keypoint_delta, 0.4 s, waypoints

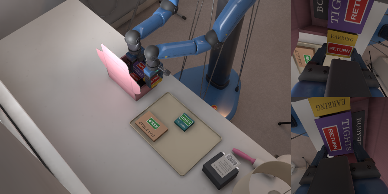R -149 1346 1089, 0 100 0, -75 0 -66, 78. L -56 1347 982, 0 100 0, 75 0 66, 73. Base. Camera 1455, -6 84 55, 100 8 0

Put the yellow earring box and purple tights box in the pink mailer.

R415514524496500497503499503 L413514524498499497504499504 B500500500
